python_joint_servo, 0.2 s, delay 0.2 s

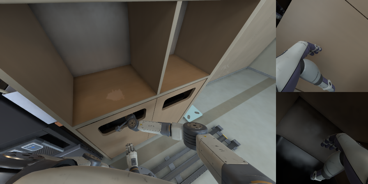R joints 49 0 -102 73 -52 -43 114, 522 241 705, 55 50 -67, 49 45 75, 82, tips 15 -3 124, 21 92 126, 4 96 125, -13 97 122, -28 97 106. L joints 10 8 -102 61 -43 -101 120, 280 105 442, 41 43 -81, -85 -16 -51, 96, tips 15 12 123, 21 -106 124, 4 -106 125, -13 -107 122, -28 -104 102. Torso joints 600. Base. Head 11 46. Camera 129 16 1313, 68 14 -72, 20 -98 0
right.servo_j([0.864, 0.008, -1.772, 1.279, -0.915, -0.756, 1.986])
right.gripper.move(0.082)
right.move_thumb(0.015, -0.003, 0.124)
right.move_index(0.021, 0.092, 0.126)
right.move_middle(0.004, 0.096, 0.125)
right.move_ring(-0.013, 0.097, 0.122)
right.move_little(-0.028, 0.097, 0.106)
left.servo_j([0.176, 0.145, -1.777, 1.065, -0.752, -1.759, 2.088])
left.gripper.move(0.096)
left.move_thumb(0.015, 0.012, 0.123)
left.move_index(0.021, -0.106, 0.124)
left.move_middle(0.004, -0.106, 0.125)
left.move_ring(-0.013, -0.107, 0.122)
left.move_little(-0.028, -0.104, 0.102)
torso.move(0.600)
base.move(0.000, 0.000, 0.000)
head.move(0.198, 0.802)

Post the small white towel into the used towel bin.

right.servo_j([0.824, 0.155, -1.799, 1.538, -0.910, -0.862, 1.884])
right.gripper.move(0.064)
right.move_thumb(0.015, 0.008, 0.124)
right.move_index(0.021, 0.086, 0.125)
right.move_middle(0.004, 0.085, 0.125)
right.move_ring(-0.013, 0.088, 0.122)
right.move_little(-0.027, 0.088, 0.109)
left.servo_j([0.176, 0.145, -1.777, 1.064, -0.752, -1.758, 2.088])
head.move(0.199, 0.802)
